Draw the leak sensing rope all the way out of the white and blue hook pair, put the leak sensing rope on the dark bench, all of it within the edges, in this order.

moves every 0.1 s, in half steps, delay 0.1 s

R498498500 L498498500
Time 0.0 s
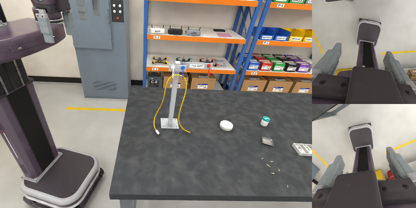C535 R422551414500600500475500403094e365453410 L432542465500600499473499404094e380450494

B505500500
B516500500
B531500500
B544500501
B552500501
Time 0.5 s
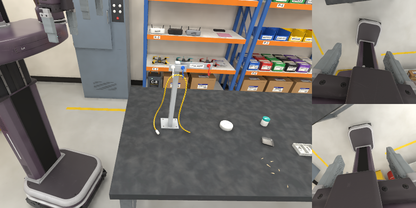C535 R428550412501600500475500403094e371453408 L438541463501600499473499404094e386450493

B554500501
R500500500 B551500500
B541500500
B527500500
hold
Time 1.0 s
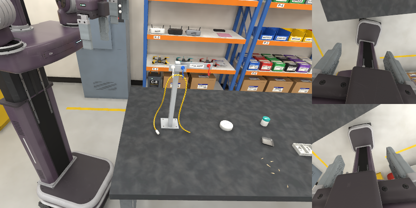C535 R456552405499600500475500403094e396453401 L466542456499600500473499404094e410450486

hold
hold
hold
hold
hold
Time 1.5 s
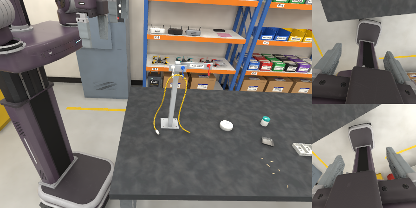C535 R454551405500600500475500403094e398453401 L465542456500600499473499404094e413450485

hold
hold
hold
R504504501501494496500
R516510500504488491496
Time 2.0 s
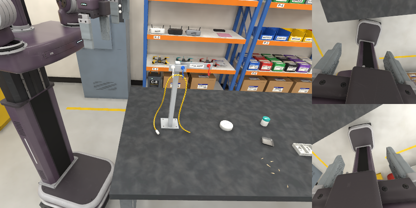C535 R455551405500600500475500403094e398453400 L465542456500600499473499404094e413450485

R529518501505482486500
R537522501506478482494
R540524504507476480500
R540524504509474477497
R540524504509472477500
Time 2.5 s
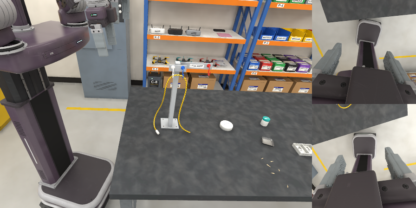C535 R464557405513599507494507400085e402454400 L465542456500600499473499404094e413450485

R542524502509472477500
R542524504509474477500
R542524502509474477495
R542524504509472477500
R542524502509472477500
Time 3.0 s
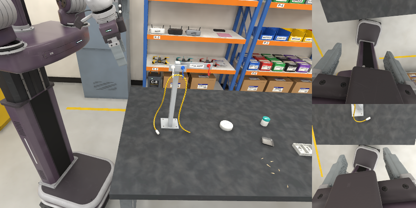C535 R475564406529594520521514403080e410458398 L465542456500600499473499404094e413450485

R540524504509474477500
R540522504509474477495
R540522504509474477500
R540522504508472475497
R540522504508472475500
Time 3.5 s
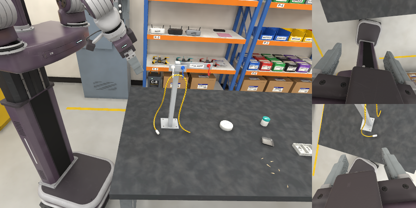C535 R486571407539585535546515413072e417468394 L465542456500600499473499404094e413450485

R540522504508474475500
R540520504509474477500
R538520505509474477495
R539520507509474477500
R536522505509474477500
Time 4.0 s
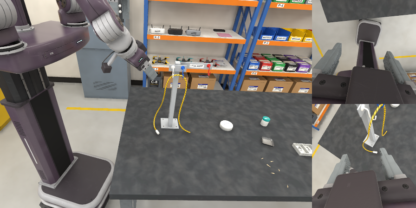C535 R498578408544573553570508430067e427483388 L465542456500600499473499404094e413450485

R534520504509474479500
R530518505509478479497
R524514504506482484500
R517508504505488488500
R509502502502494493500
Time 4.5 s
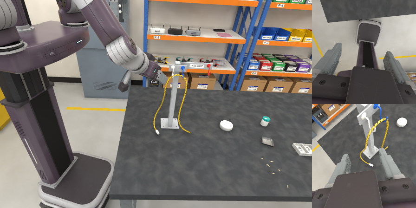C535 R506583409543562565583501444064e435495384 L465542456500600499473499404094e413450486

hold
hold
hold
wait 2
R499496502
hold
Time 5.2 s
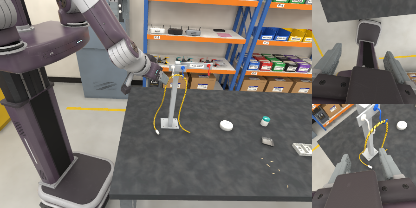C535 R506583409543562566583500445064e435495384 L465542456500600499473499404094e413450485

R496498501
hold
hold
R509512512500500500493
R521528526500500500482
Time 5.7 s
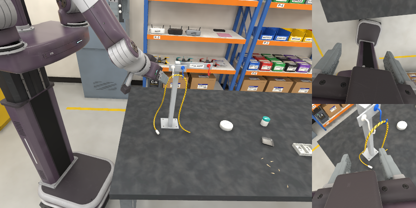C535 R506583409544562566583500445064e436496384 L465542456500600499473499404094e413450485

R534542537
R539550542500500500493
R535548543
R528538538500500498495
R520530532
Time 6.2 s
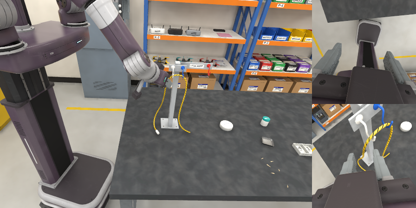C535 R515595419542562566584501446034e444508389 L466542456500600499473499404094e413450486

R515524527
R509512518
R503504505
hold
R498498499500500500466
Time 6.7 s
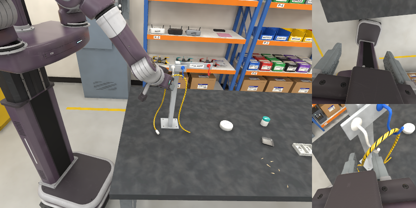C535 R518599424543562566584500446034e446512391 L465542456500600499473499404094e413450486

hold
hold
hold
hold
hold
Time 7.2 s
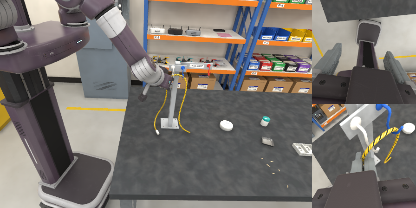C535 R518599424543562566584500446008e446512391 L465542456500600499473499404094e413450486

R498498500
R495486497
R489464490
R485444481
R486430475500502498500
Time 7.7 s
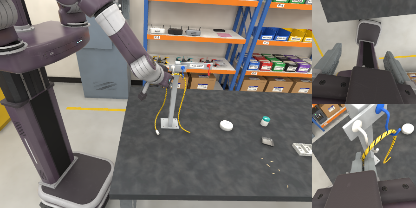C535 R518596423543562566584500445008e445509391 L466542456500600499473499404094e413450486

R492430467493500496500
R500436459481498490500e480440493 Le500500500
R515444451470498487500
R524452449466498486500
R537460450465498484500
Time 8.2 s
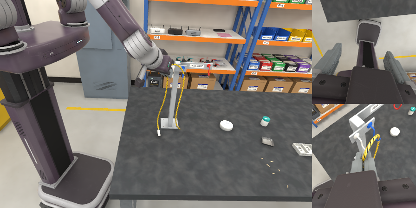C535 R517580413547566558583488446008e439495389 L465542456500600499473499404094e413450486

R549470455465498484500
R563480462465500482500
R573488470465500482500
R576492473465500482500
R578492473465500482500
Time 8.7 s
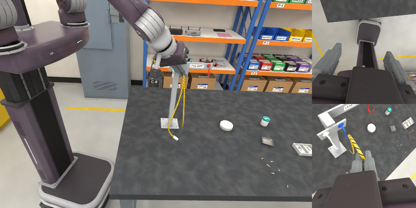C535 R533573401557574535580458457008e442493390 L465542456500600499473499404094e413450486

R578492473465498482500
R578490473465498482500
R578490474464500480500
R578490474464500480500
R576490475467500481500
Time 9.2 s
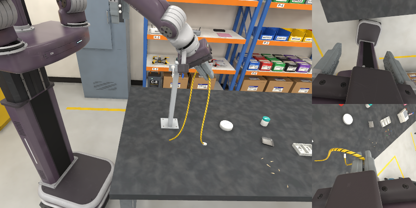C535 R554572394568572513573436475008e452502393 L465542456500600500473499404094e413450486

R572490476467500483500
R561492479471500484500
R546492485478500487500
R528494489485500491500
R511496495
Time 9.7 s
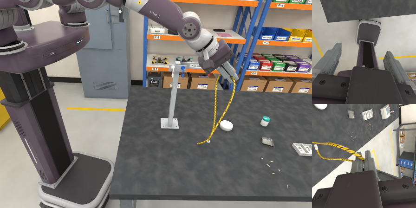C535 R569571389575566498566425492008e458513395 L466542456500600499473499404094e413450486

hold
R496496501500500498500
R496498501
hold
hold
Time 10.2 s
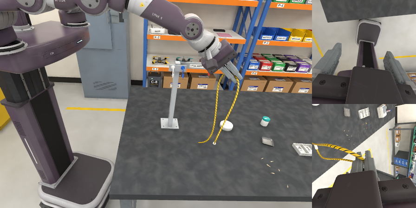C535 R571570388577564495564423494008e458516395 L465542456500600499473499404094e413450486

hold
hold
hold
hold
hold
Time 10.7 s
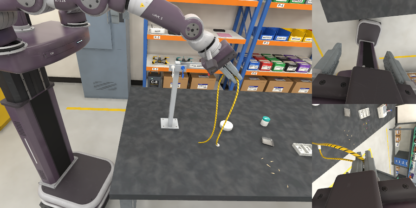C535 R571570388577564495564423494008e458516395 L465542456500600499473499404094e413450486

hold
hold
hold
hold
hold
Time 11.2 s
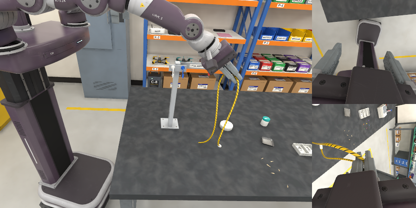C535 R571570388577564495564423494008e458516395 L465542456500600499473499404094e413450486

hold
hold
hold
hold
R484516500500498506500
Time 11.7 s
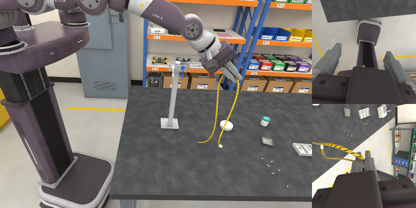C535 R571570388577564495564423494008e458516395 L465542456500600499473499404094e413450486

R467540498499496513500
R448562498497492521500
R435578497496492526500
R429588497495492530500
R427590495496490532500
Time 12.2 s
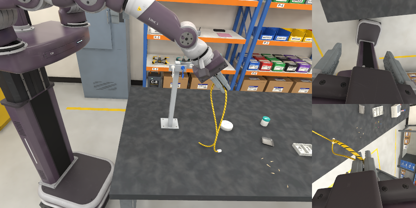C535 R560585388566575497575434499008e457514394 L465542456500600499473499404094e413450486

R427592495496490532500
R425592496496490532500
R425592496496490532500
R425590496496490532500
R424590494491490529500
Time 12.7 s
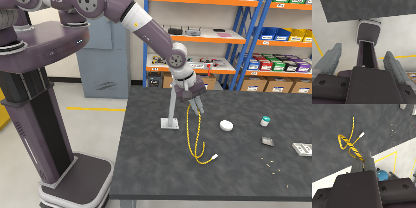C535 R541609387542591499590458509008e458520393 L465542456500600499473499404094e413450486

R426588492485490524500
R428588491478490520500
R429584489473490517500
R429586487470488514500
R431584486470488512500
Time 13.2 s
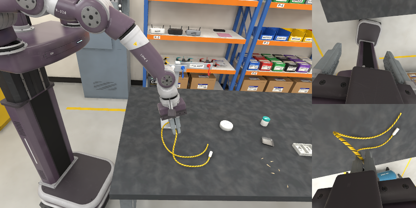C535 R524631385525596488595478521008e458528395 L465542456500600499473499404094e413450486

R435578485472488511500
R444568483476490510500
R454558480483494506500
R463550476
R471542474
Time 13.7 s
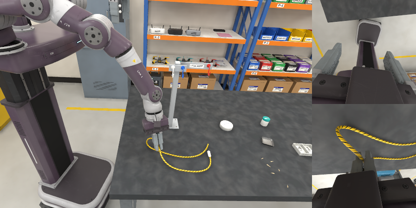C535 R509650381517594469594494533008e455541399 L465542456500600499473499404094e413450486

R475532475
R486518485
hold
R498498500
hold
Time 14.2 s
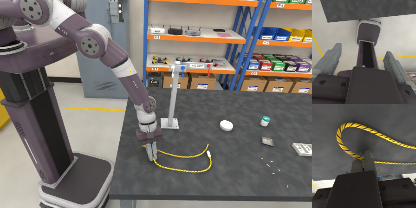C535 R504658376517593469594494533007e454546396 L465542456500600499473499404094e413450486

R498498500500500500519
hold
hold
hold
hold
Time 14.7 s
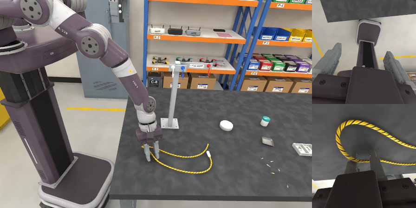C535 R504658376517593469594494533027e454547396 L465542456500600499473499404094e413450486

hold
hold
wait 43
R498494500500500500513
R497480503
R493460506500500500528
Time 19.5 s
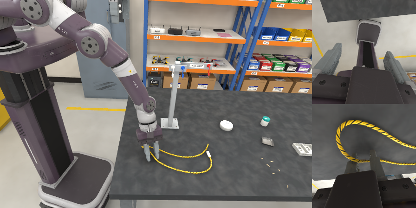C535 R504657376517593469594494533039e454545396 L465542456500600499473499404094e413450486

R490440509
R490426509502502500508
R490416509509510504500
R490410509514516507508
R491410506516518508500
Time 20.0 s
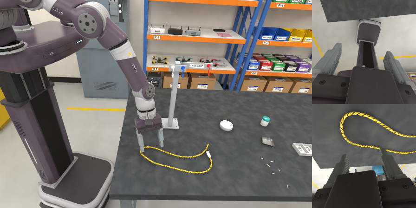C535 R503642378517594471595493531068e454529397 L465542456500600499473499404094e413450486

R491414506517518510504
R493426506516516508500
R493442506512512507500
R495466503507506504500
hold
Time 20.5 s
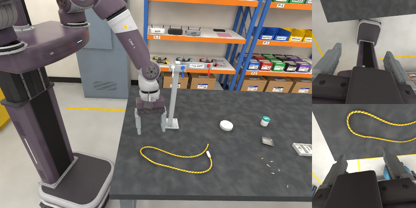C535 R501621380507598482599496516080e453509394 L465542456500600499473499404094e413450486

hold
hold
hold
hold
hold
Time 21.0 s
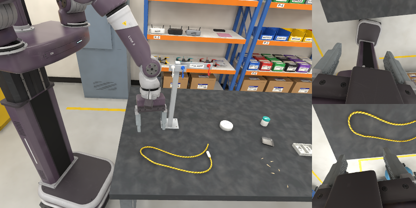C535 R501621380506598483599496516080e453509393 L465542456500600499473499404094e413450486

hold
hold
hold
hold
hold
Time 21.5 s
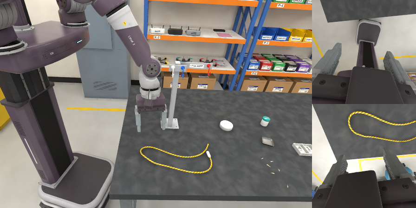C535 R501621380506598483599496516080e453509393 L465542456500600499473499404094e413450486

done
